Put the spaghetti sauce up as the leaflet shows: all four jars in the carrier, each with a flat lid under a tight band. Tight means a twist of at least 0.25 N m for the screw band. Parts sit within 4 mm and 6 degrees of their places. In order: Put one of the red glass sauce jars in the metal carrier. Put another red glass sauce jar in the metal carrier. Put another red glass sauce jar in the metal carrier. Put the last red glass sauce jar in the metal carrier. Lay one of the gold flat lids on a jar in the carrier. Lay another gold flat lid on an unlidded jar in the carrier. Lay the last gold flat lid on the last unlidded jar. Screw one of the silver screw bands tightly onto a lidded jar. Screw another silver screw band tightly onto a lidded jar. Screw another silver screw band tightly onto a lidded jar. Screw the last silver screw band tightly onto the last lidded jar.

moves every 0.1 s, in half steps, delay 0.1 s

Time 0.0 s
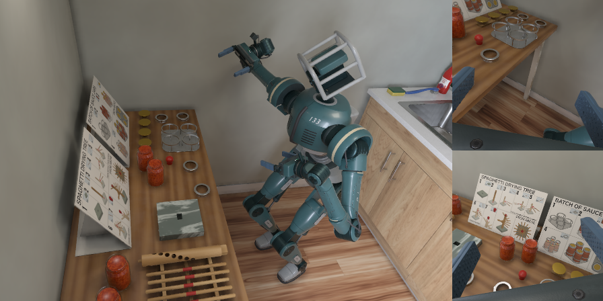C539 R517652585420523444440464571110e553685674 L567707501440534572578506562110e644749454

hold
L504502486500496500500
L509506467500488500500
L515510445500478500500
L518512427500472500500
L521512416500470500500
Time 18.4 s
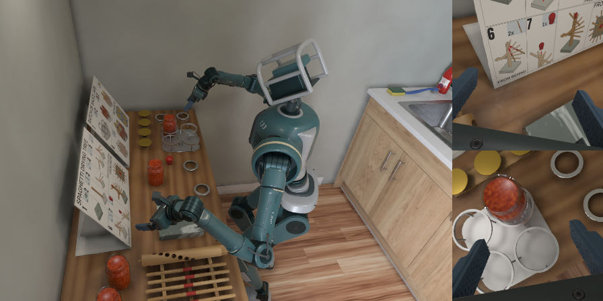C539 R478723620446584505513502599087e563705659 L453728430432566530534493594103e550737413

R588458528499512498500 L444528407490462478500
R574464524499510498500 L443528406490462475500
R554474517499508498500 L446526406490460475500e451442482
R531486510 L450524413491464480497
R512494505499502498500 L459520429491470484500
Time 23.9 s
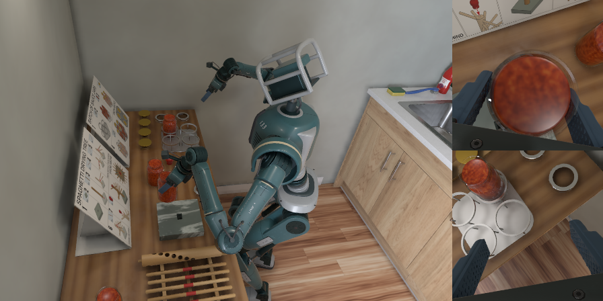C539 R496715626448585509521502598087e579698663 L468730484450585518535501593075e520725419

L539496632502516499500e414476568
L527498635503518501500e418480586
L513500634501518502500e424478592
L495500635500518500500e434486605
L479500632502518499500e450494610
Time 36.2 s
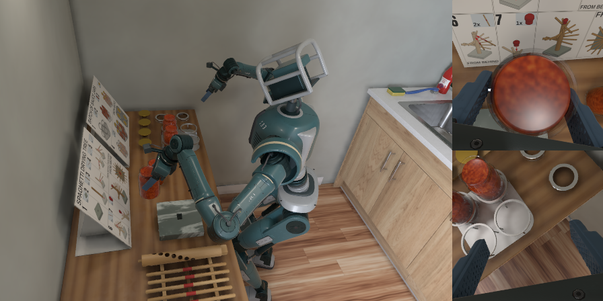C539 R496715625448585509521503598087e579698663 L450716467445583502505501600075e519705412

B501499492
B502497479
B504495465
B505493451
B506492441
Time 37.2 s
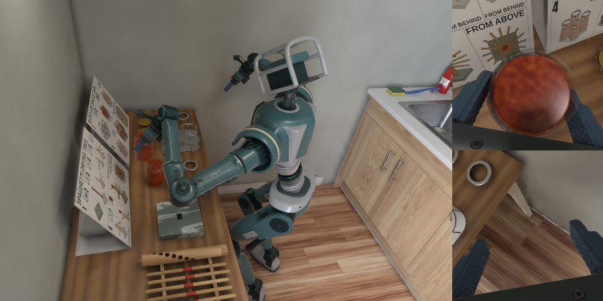C539 R534715660455585527555503584087e625698665 L435716528449584521540501592075e480705452

B505493446
B504495456
B503496469
B502498485
hold
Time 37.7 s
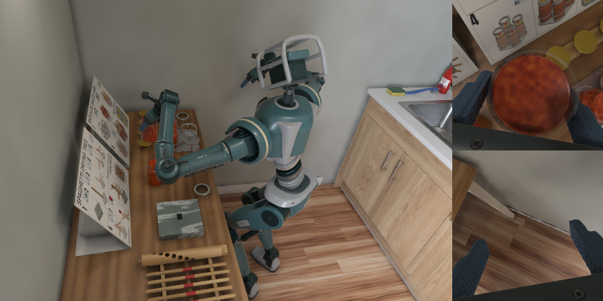C539 R553715670459585533566503575087e643698661 L436716554453583528553501585075e469705472

hold
hold
hold
hold
hold
L524494525500504500500
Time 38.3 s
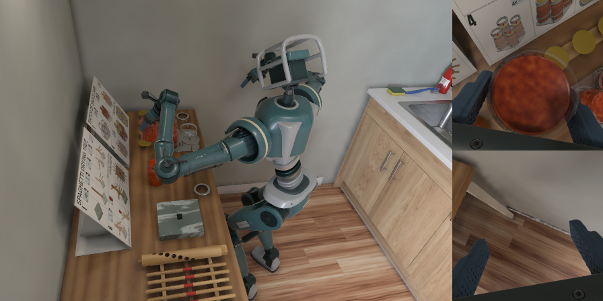C539 R552715670459585533566502575087e643698662 L435716553453583528553501585075e469705471

L549494553500508500500
L569492580501512502500
L582490594501516502500e475502593
L588492600502518499500e478476589
L588492600502516499500e482466593
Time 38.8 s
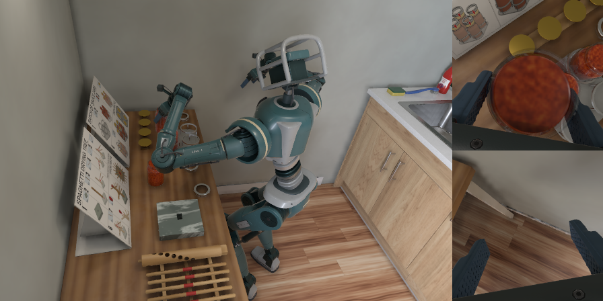C539 R552715670459585533566502575087e643698662 L453715575456583534562501578075e463706492

L588492600500516500500e488464599
L588498600500518500500e495462595
L585516594503520501500e504474588
L577540585503520501500e512506576
L561570566502520499500e514532552
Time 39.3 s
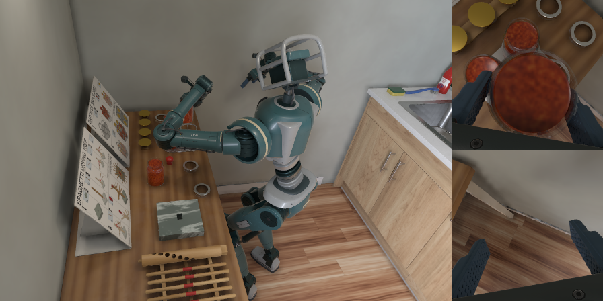C539 R552715670459585533566502575087e643698662 L476719601462583541575501567075e462700517

L546592547502520499500e512544525
L524586525500516500500
L509560508500510500500
L503532501502506499500
hold
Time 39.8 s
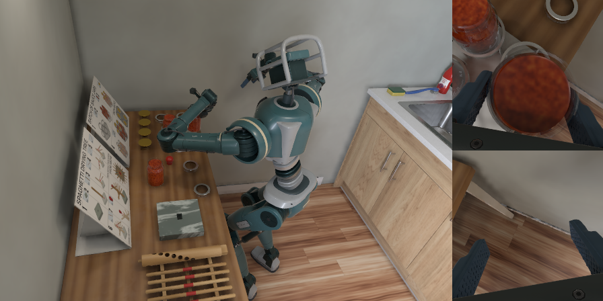C539 R552715670459585533566503575087e643698662 L482738608468583546582501557075e464709519

hold
hold
L488496516
L478498534
L471498542
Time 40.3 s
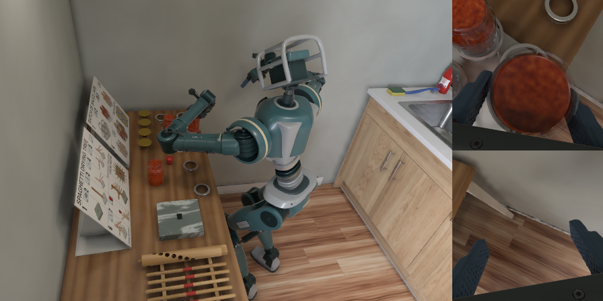C539 R552715670459585533566502575087e643698662 L480739612468583546582500557075e465709521

L473498541
L480502530
L490510515
L498514504
L500516500
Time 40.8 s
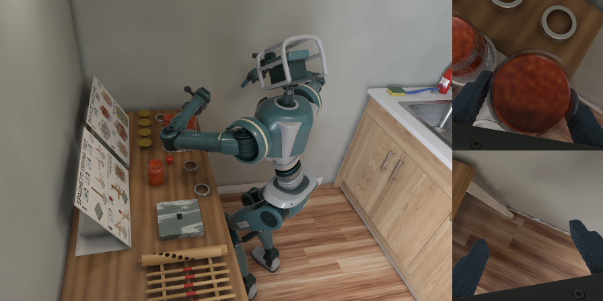C539 R552715670459585533566503575087e643698662 L475741619468583546582500557075e466709525

L502518499
L502522499
L500528500
L500536500
L502534499
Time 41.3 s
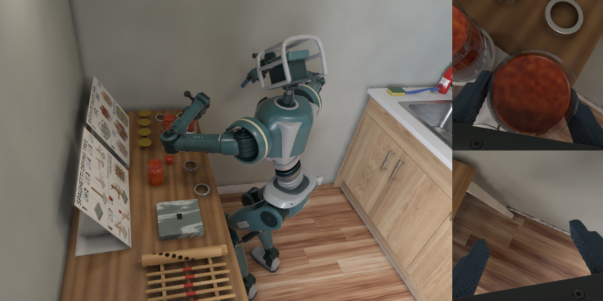C539 R552715670459585533566503575087e643698662 L475750619468583546583500556075e467714524

L501524497
L501510497
hold
hold
L500500500498498501513
